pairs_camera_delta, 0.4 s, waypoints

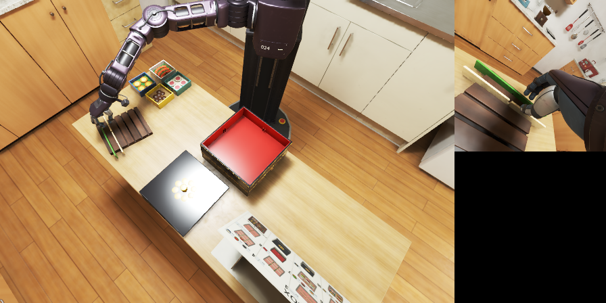R -482 -114 958, -9 50 86, -83 45 -35, 17, tips 12 24 105, 20 54 105, 5 54 105, -8 34 56, -18 33 50. Base. Camera 879, 2 -46 -89

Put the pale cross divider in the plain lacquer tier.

position x=+0 y=+21 z=+35 rotation rx=-0.3 ry=+0.0 rz=+0.0 grip=-1 thumb thumb_x=+0 thumb_y=+0 thumb_z=+0 index index_x=+0 index_y=+0 index_z=+0 middle middle_x=+0 middle_y=+0 middle_z=+0 ring ring_x=+0 ring_y=+0 ring_z=+0 little little_x=+0 little_y=+0 little_z=+0 | base forward=+0 left=+0 turn_left=+0.0
